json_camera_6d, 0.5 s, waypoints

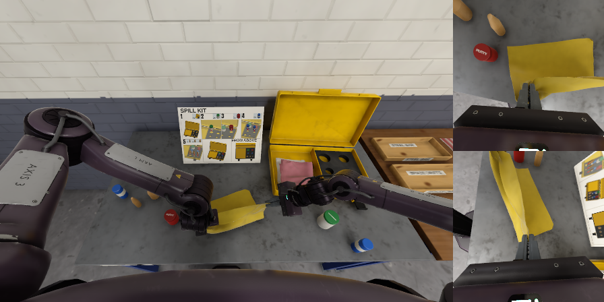R 166 204 678, -54 40 74, -5 -89 45, 2. L -85 256 631, -4 43 90, 99 -12 10, 2. Base. Head 0 52. Camera 798, 0 -62 -78
{"right": {"position": [0.166, 0.204, 0.678], "rotation": [-0.837, -0.206, -0.506, -0.052, -0.892, 0.449], "gripper": 0.002}, "left": {"position": [-0.085, 0.256, 0.631], "rotation": [-0.154, -0.893, 0.423, 0.987, -0.123, 0.100], "gripper": 0.002}, "base": [0.000, 0.000, 0.000], "head": [0.000, 0.899]}

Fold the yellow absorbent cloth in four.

{"right": {"position": [0.154, 0.202, 0.698], "rotation": [-0.825, -0.116, -0.554, -0.223, -0.833, 0.506], "gripper": 0.000}, "left": {"position": [-0.088, 0.274, 0.645], "rotation": [-0.298, -0.820, 0.489, 0.954, -0.236, 0.187], "gripper": 0.000}, "base": [0.000, 0.001, 0.000], "head": [0.005, 0.897]}
